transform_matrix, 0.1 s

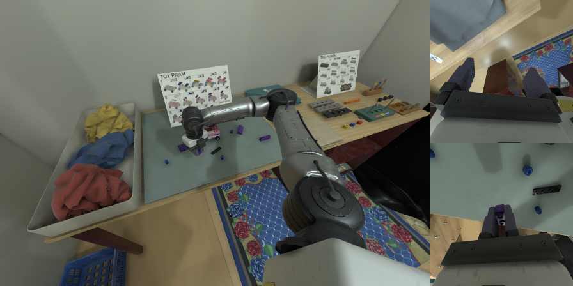R 415 -431 99, 0 1 -100, -41 -91 0, 14. L 366 446 307, 0 0 -100, 0 -100 0, 94. Head -69 47. Camera 189 -74 594, 25 -63 -73, -93 -36 0
right matrix: 0.912 -0.409 -0.004 0.415 -0.409 -0.912 0.006 -0.431 -0.007 -0.004 -1.000 0.099; gripper: 0.014
left matrix: 1.000 0.000 0.001 0.366 0.000 -1.000 -0.001 0.446 0.001 0.001 -1.000 0.307; gripper: 0.094
head: -1.198 0.821

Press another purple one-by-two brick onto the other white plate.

right matrix: 1.000 -0.020 -0.002 0.411 -0.020 -1.000 -0.003 -0.496 -0.002 0.003 -1.000 0.099; gripper: 0.007
left matrix: 1.000 0.001 0.000 0.366 0.001 -1.000 0.000 0.446 0.000 0.000 -1.000 0.307
